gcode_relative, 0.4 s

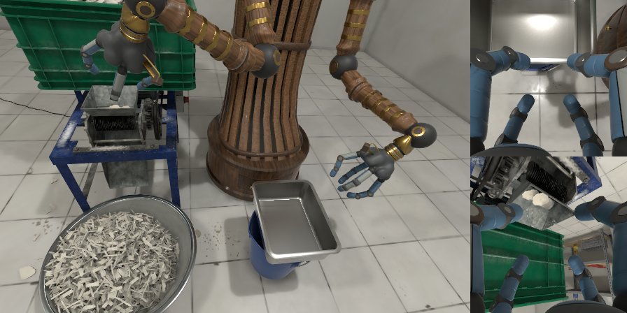R 359 -585 762, -42 -42 -81, 9 -90 42, 100, tips 0 -60 179, 60 0 179, 0 60 179, -60 0 179. L 552 163 464, -1 -60 -80, -71 -56 42, 75, tips 0 48 179, 47 0 178, 0 -47 179, -47 0 179. Camera 1046 -386 1088, -71 18 -68, 15 98 10

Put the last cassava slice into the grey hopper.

T1 G91 G1 X0.0 Y0.0 Z0.0 A0.0 B0.0 C0.0 S100.2
T2 G91 G1 X-0.1 Y3.6 Z6.0 A0.0 B0.0 C0.0 S75.3
